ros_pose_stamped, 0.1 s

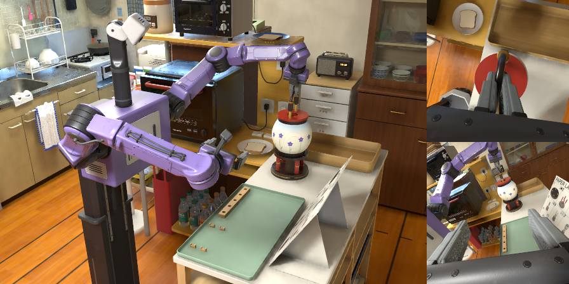R 545 -101 437, -18 97 -15, 96 13 -24, 94. L 450 631 394, -19 39 -90, 98 13 -15, 11. Base. Camera 1146 -1133 1000, -49 77 -41, 85 53 -2
right_pose: {position: {x: 0.5455, y: -0.1006, z: 0.4374}, orientation: {x: -0.556, y: -0.518, z: -0.352, w: 0.547}}
right_gripper: {position: 0.0940}
left_pose: {position: {x: 0.4504, y: 0.6313, z: 0.3940}, orientation: {x: -0.654, y: -0.724, z: -0.081, w: 0.205}}
left_gripper: {position: 0.0114}
base: {forward: 0.0000, left: 0.0000, turn_left: 0.000}

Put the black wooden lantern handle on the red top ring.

right_pose: {position: {x: 0.5453, y: -0.1005, z: 0.4375}, orientation: {x: -0.556, y: -0.517, z: -0.352, w: 0.547}}
left_pose: {position: {x: 0.4506, y: 0.6314, z: 0.3867}, orientation: {x: -0.654, y: -0.724, z: -0.082, w: 0.205}}
left_gripper: {position: 0.0002}
